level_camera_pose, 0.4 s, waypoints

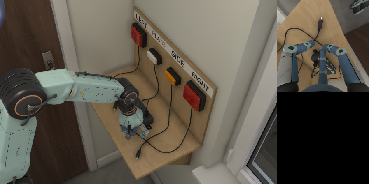R -16 1020 731, 12 99 6, -83 6 56, 17, tips 0 -34 146, 8 4 147, -7 4 147. Base. Camera 1109, 0 73 68, 100 0 0
R496755433512599506417506556017t500500500i500500500m500500500 B500500500

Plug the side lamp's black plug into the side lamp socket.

R497761426490595472410504543016i499500499
